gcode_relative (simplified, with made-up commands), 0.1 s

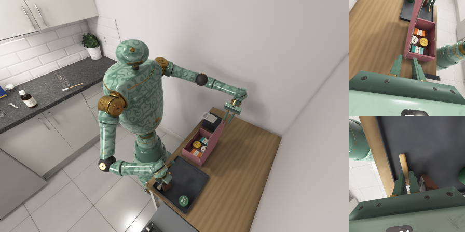R 379 -297 29, 1 17 -98, 99 -11 -1, 13. L 584 209 188, -11 -69 -71, -99 14 1, 26. Base. Camera 633 -616 1003, -34 61 -71, 87 48 -1

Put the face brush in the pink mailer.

T1 G91 G1 X4.4 Y15.5 Z11.6 A0.0 B0.0 C0.0 S8.2
